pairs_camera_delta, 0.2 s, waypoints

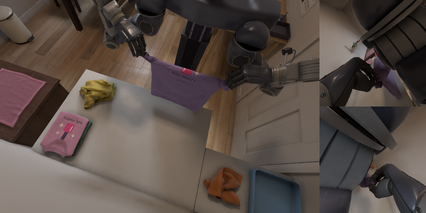R -90 -250 666, 18 60 78, 72 46 -52, 1, tips 15 43 122, 21 59 125, 4 58 124, -12 55 122, -27 58 110. L 306 -107 625, -41 30 86, 89 35 30, 1, tips 15 -40 123, 21 -57 125, 4 -57 125, -12 -51 122, -28 -53 109. Base. Camera 1615, 7 -41 -91

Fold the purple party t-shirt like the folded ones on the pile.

R: position x=+3 y=+2 z=+34 rotation rx=+2.4 ry=-2.3 rz=+1.2 grip=-1 thumb thumb_x=+1 thumb_y=+5 thumb_z=-1 index index_x=+0 index_y=-5 index_z=-1 middle middle_x=+0 middle_y=-1 middle_z=+0 ring ring_x=+0 ring_y=+0 ring_z=+0 little little_x=+0 little_y=-1 little_z=+0 | L: position x=+3 y=+2 z=+34 rotation rx=-1.2 ry=+3.3 rz=-1.6 grip=-1 thumb thumb_x=+1 thumb_y=-7 thumb_z=-2 index index_x=+0 index_y=+6 index_z=-2 middle middle_x=+0 middle_y=+2 middle_z=-1 ring ring_x=+0 ring_y=+0 ring_z=+0 | base forward=+0 left=+0 turn_left=+0.0
